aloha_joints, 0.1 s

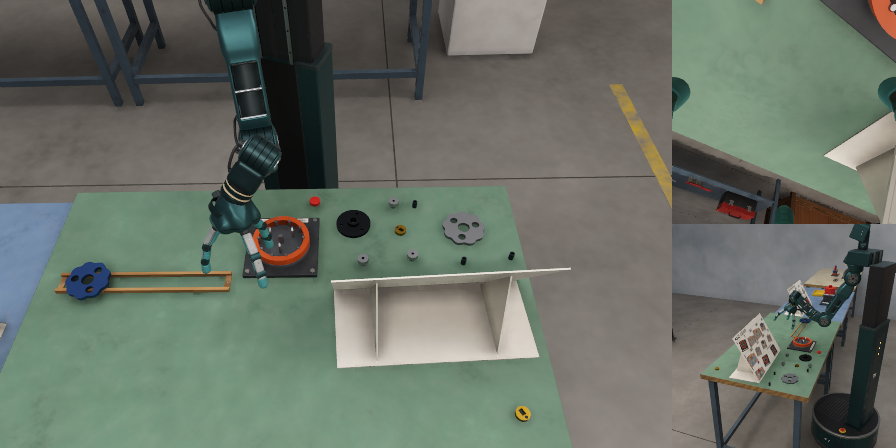R joints -34 21 114 -44 -113 -99, 484 187 952, 30 20 -93, -43 90 6, 148, tips 0 -83 153, 72 41 153, -72 41 153. Torso joints 683. Base. Camera 1004 634 1859, -58 -26 -77, -37 93 -4
[-0.591, 0.369, 1.982, -0.765, -1.978, -1.731, 1.00, 0.000, -0.083, 0.153, 0.072, 0.041, 0.153, -0.072, 0.041, 0.153, 0.683, 0.000, 0.000, 0.000]

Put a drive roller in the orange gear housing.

[-0.684, 0.341, 2.010, -0.765, -1.988, -1.740, 0.86, 0.000, -0.071, 0.153, 0.061, 0.035, 0.153, -0.061, 0.035, 0.153, 0.683, 0.000, 0.000, 0.000]
